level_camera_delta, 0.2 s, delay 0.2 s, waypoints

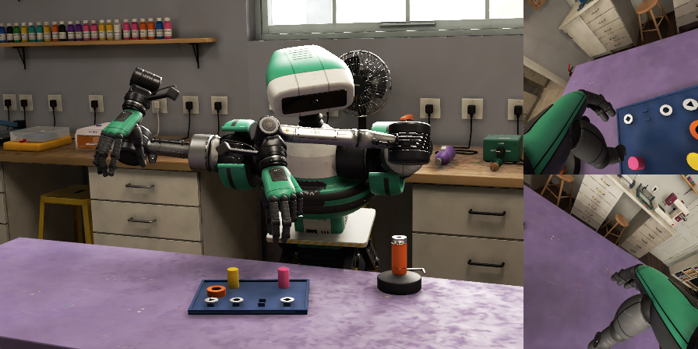R -335 340 1885, 0 100 0, -55 0 -84, 96, tips 15 -12 123, 21 106 124, 4 106 125, -13 107 122, -28 104 102. L 14 440 1613, 0 100 1, -25 -1 97, 49, tips 15 -16 124, 24 -80 125, 6 -80 125, -10 -40 66, -22 -39 60. Base. Camera 1401, -1 19 98, 100 3 0

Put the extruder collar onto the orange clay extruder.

R500500500501500500500 L445504508499491500499t500501500i500501500m500501500r500500501l501501500 B500500500
